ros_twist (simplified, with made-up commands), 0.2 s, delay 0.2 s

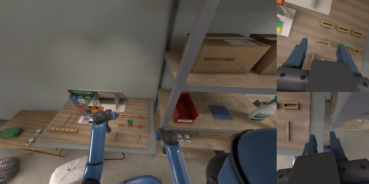R 388 -231 940, 48 -3 -88, -5 -100 1, 31. L 566 93 1014, 55 -18 -81, -20 -98 8, 67. Base. Head -12 44. Camera 111 -17 1673, 71 -14 -69, -20 -98 0

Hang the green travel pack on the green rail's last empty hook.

right_twist: {linear: {x: 0.000, y: 0.000, z: 0.000}, angular: {x: 0.00, y: 0.00, z: 0.00}}
right_gripper: {position: 0.031}
left_twist: {linear: {x: -0.071, y: -0.190, z: -0.108}, angular: {x: 0.12, y: -0.17, z: -0.14}}
left_gripper: {position: 0.067}
cmd_vel: {linear: {x: 0.000, y: 0.000}, angular: {z: 0.00}}
head: {pan: 0.00, tilt: 0.00}
